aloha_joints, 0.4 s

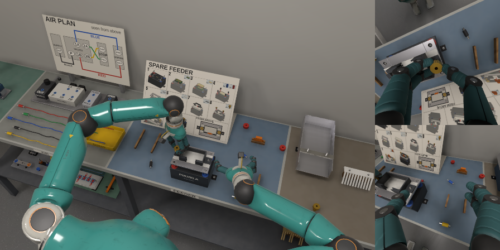R joints 85 87 -80 137 -144 47 -13, 489 -193 1043, 76 30 -57, 36 -93 0, 113, tips 0 -66 145, 12 64 147, -12 64 146. L joints 104 37 -80 78 -79 88 129, 507 41 1010, -1 0 -100, 40 92 0, 15, tips 0 16 145, 12 -16 146, -12 -16 147. Torso joints 481. Base. Camera -178 -278 2054, 59 23 -77, 33 -94 -3
[1.809, 0.645, -1.398, 1.361, -1.378, 1.536, 2.243, 0.12, 0.000, 0.016, 0.145, 0.012, -0.016, 0.146, -0.012, -0.016, 0.147, 1.481, 1.523, -1.399, 2.398, -2.517, 0.825, -0.232, 0.89, 0.000, -0.066, 0.145, 0.012, 0.064, 0.147, -0.012, 0.064, 0.146, 0.481, 0.000, 0.000, 0.000]

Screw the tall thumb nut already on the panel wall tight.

[1.782, 0.630, -1.353, 1.348, -1.414, 1.569, 1.383, 0.00, 0.000, 0.000, 0.138, 0.012, -0.004, 0.141, -0.012, -0.003, 0.142, 1.480, 1.523, -1.399, 2.398, -2.517, 0.825, -0.232, 0.89, 0.000, -0.066, 0.146, 0.012, 0.063, 0.147, -0.012, 0.065, 0.146, 0.481, 0.000, 0.000, 0.000]
